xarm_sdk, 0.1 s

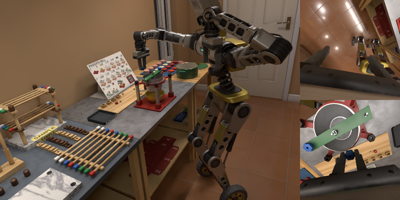R 435 -254 255, 0 0 -100, 88 48 0, 26. L 240 299 391, 0 0 -100, -8 -100 0, 110. Base. Camera 762 1197 709, -21 -88 -43, -95 28 -10
right.set_servo_cartesian([435.0, -254.3, 255.0, 180.0, 0.0, 118.9])
right.set_gripper_position(200)
left.set_servo_cartesian([239.9, 299.4, 390.8, -180.0, 0.1, -4.4])
left.set_gripper_position(850)
base.move(0.0, 0.0, 0.0)

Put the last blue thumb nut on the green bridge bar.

right.set_servo_cartesian([441.6, -205.7, 275.2, 180.0, 0.0, 136.1])
right.set_gripper_position(1)
left.set_servo_cartesian([239.9, 299.6, 390.6, -180.1, 0.1, -4.4])
